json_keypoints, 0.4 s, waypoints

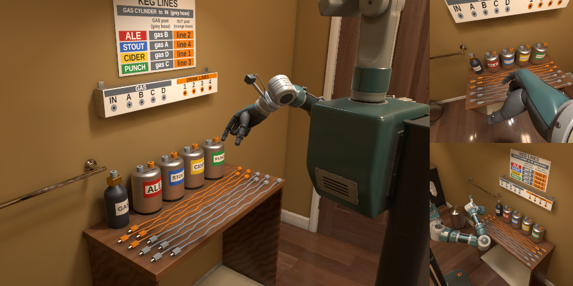R 464 47 387, 1 61 -80, 96 -21 -15, 60, tips 15 -7 125, 15 94 126, 6 43 74, -10 40 66, -22 39 60. Base. Camera -346 709 727, 76 -56 -32, -59 -80 1
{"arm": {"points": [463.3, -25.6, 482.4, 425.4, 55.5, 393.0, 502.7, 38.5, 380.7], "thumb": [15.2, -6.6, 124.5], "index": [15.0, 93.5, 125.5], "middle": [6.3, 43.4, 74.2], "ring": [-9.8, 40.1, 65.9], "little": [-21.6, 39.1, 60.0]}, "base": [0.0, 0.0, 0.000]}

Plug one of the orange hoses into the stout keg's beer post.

{"arm": {"points": [459.8, -25.2, 476.9, 434.7, 53.7, 386.1, 485.5, 43.0, 378.0], "thumb": [15.3, 14.0, 124.6], "index": [15.1, 75.1, 125.7], "middle": [6.6, 44.0, 74.6], "ring": [-9.8, 39.7, 66.4], "little": [-21.4, 39.2, 60.5]}}
